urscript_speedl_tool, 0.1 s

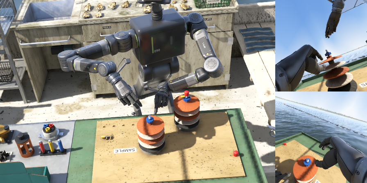R -99 1214 1385, 50 85 -14, 25 -30 -92, 48, tips 15 15 124, 24 78 125, 6 78 125, -10 40 66, -21 39 60. L -13 1363 1481, -26 35 -90, -8 92 38, 8, tips 15 -30 124, 15 -63 126, 6 -43 74, -10 -40 66, -22 -39 59. Base. Camera 1538, -5 64 77, 100 8 0

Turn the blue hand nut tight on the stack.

speedl(in_tool([0.023, 0.006, 0.042, 0.29, -0.07, -0.60]), a=5) # right
rq_move(128) # right
set_thumb([0.000, 0.000, 0.000]) # right
set_index([0.000, 0.000, 0.000]) # right
set_middle([0.000, 0.000, 0.000]) # right
set_ring([0.000, 0.000, 0.000]) # right
set_little([0.000, 0.000, 0.000]) # right
speedl(in_tool([0.009, 0.011, 0.020, 0.41, -0.06, 0.54]), a=5) # left
rq_move(233) # left
set_thumb([0.000, 0.000, 0.000]) # left
set_index([0.000, 0.000, 0.000]) # left
set_middle([0.000, 0.000, 0.000]) # left
set_ring([0.000, 0.000, 0.000]) # left
set_little([0.000, 0.000, 0.000]) # left
set_base([0.000, 0.000, 0.00])
